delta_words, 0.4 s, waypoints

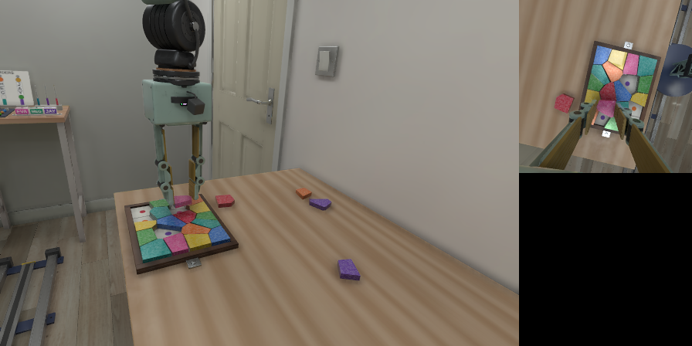R -160 288 587, 1 100 -1, -83 0 -56, 44. Camera 356, 3 37 93, 100 -7 0

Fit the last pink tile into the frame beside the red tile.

R left 6 down 8 away 3 cw 2 close 3
